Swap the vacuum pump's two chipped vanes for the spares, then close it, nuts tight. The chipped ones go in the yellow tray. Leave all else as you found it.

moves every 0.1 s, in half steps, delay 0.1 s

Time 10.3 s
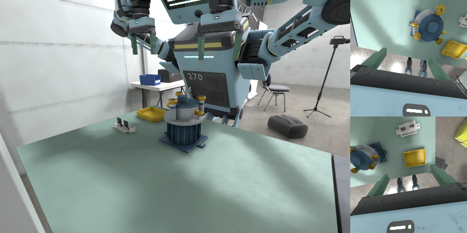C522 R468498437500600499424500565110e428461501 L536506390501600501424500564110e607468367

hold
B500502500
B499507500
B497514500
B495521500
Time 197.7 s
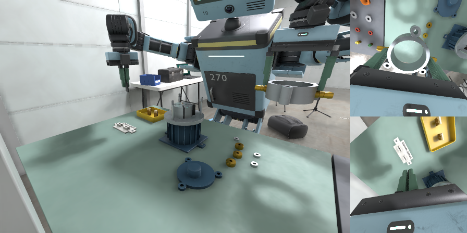C522 R455526414500600500586500551004e448479489 L575521353500600500423500564104e648489348

R596478474500526500500
R601490472500526500500
R606496472500526500500
R607498473500526500500
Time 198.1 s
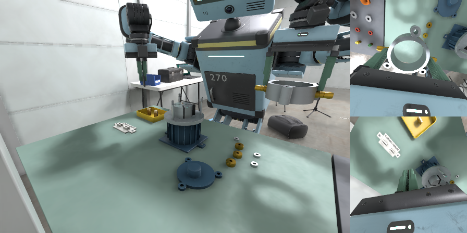C522 R479522407499600500595500531004e453475479 L575521353500600500423500564104e648489348

R607498473498526499500e534474445
R603498473498524499500
R587504479500520500500
R569512483501516498500
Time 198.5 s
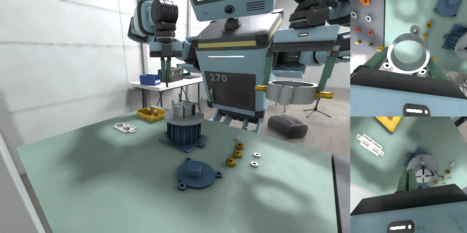C522 R498522403499600500599501516004e460471467 L575521353500600500423500564104e648489348

R544520488499512497500
R523526494
R510534498500502500500
R504538500
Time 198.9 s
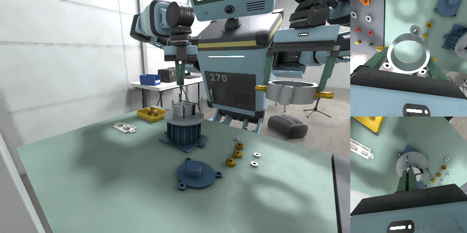C522 R507528400500600500600500509004e462473463 L575521353500600500423500564104e648489348

R502536501
R502528501
R499516502
hold
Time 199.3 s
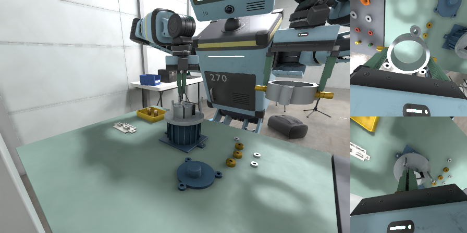C522 R507533400500600500600500509004e462476462 L575521353500600500423500564104e648489348

hold
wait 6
R500502500
R500506500497502501500
R500510500
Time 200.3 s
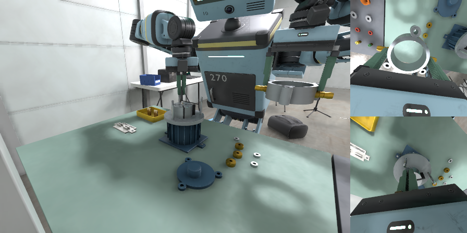C522 R507534400500600500600500508004e461476462 L575521353500600500423500564104e648489348

R500510500
R500510500
R502510501
R502512501
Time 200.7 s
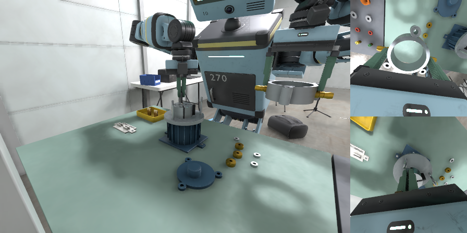C522 R507537400500600499600500508004e461477462 L575521353500600500423500564104e648489348

R500512500
R500510500
R500510500
R500510500
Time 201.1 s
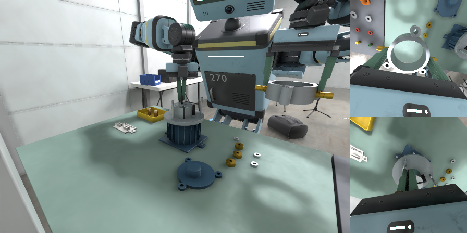C522 R507539400500600499600500508004e461478462 L575521353500600500423500564104e648489348

R500510500
R500512500
R500512500
R499510502
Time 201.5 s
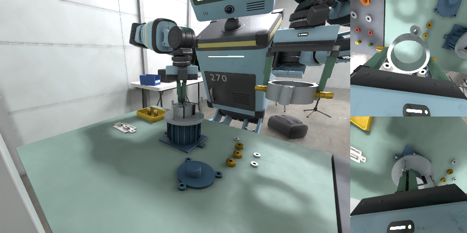C522 R507542400500600499600500508004e461480462 L575521353500600500423500564104e648489348

R499510502
R500510500
R502512501
R502512501
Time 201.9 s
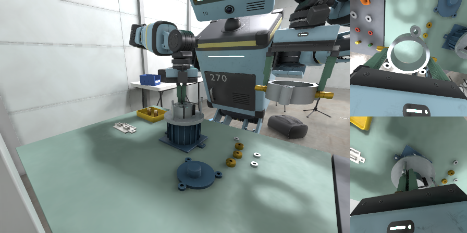C522 R507544400500600499600500508004e461481461 L575521353500600500423500564104e648489348

R500510500
R500510500e499498502
R500510500
R500508500
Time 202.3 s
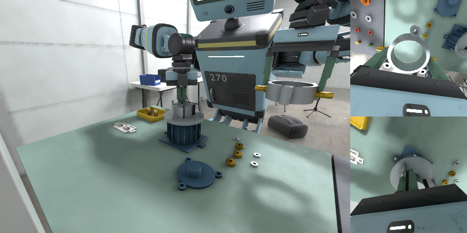C522 R507546400500600499600500508004e461481461 L575521353500600500423500564104e648489348

hold
R500500500
hold
hold
hold
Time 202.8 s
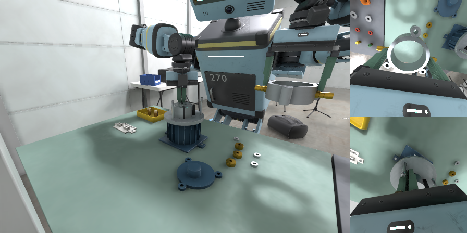C522 R507546400500600499600500508004e461481461 L575521353500600500423500564104e648489348

hold
hold
R499500502500500500514
hold
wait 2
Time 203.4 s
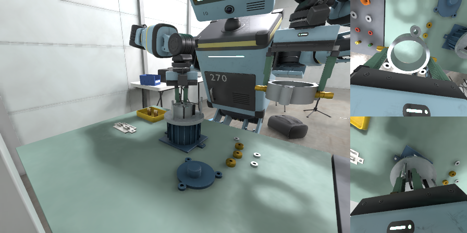C522 R507546400500600499600500508018e461481461 L575521353500600500423500564104e648489348

R500494500
R500482500
R500458500
R500432500
R492422507500504500500 L494496504
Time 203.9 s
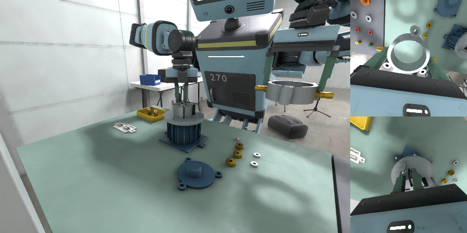C522 R507537400500600499600500508018e461477462 L575521353500600500423500564104e648489348

R479430521503508499500 L484498510
R459450542503512499500 L464498522
R437474563500518500500 L440498535
R424490576500522500500e458494593 L419496545
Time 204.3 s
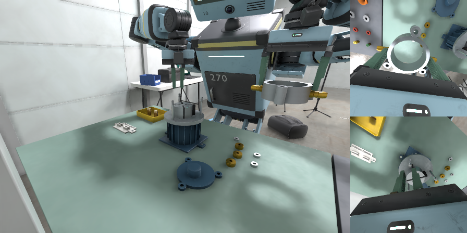C522 R501526406500600500600500501018e456473473 L570521356500600500423500564104e640488346

R419496580500522500500 L407496552
R422496580500522500500 L403496555
R422496580502522501500 L403498555e393482504
R422496580502524501500 L402498554e395478512
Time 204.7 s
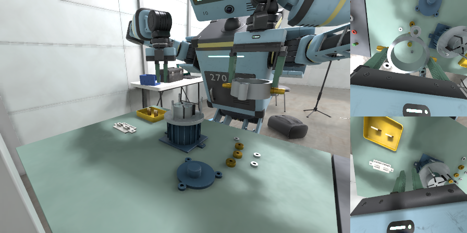C522 R481525426500600499598500482018e449474495 L547521368501600500423501564104e617484345

R421496581502524501500 L401498555
R424494576502522501500 L401496555
R432498569500520500500 L402498556
R446498554500516500500e503514566 L406498554
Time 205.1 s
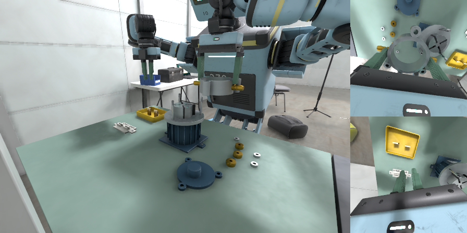C522 R465524442500600499594500466018e446480516 L525521380501600500423501564104e594481351

R464498536502510501500 L412500550
R481498520 L430504537
R493500505500502500500 L458514521e462498523
R500500500 L479520510502500501500
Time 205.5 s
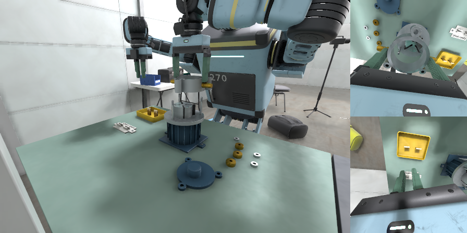C522 R460524447500600500592500461018e447481522 L510523388501600499423501564104e579481358

L492520503
L497516501
hold
R500500500
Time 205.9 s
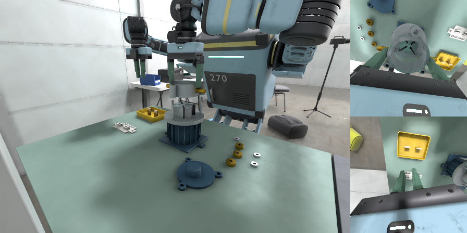C522 R460524447500600500592500461018e447481522 L509527389500600500423500564104e579483358

hold
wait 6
L502500501
L501504503
L499508502
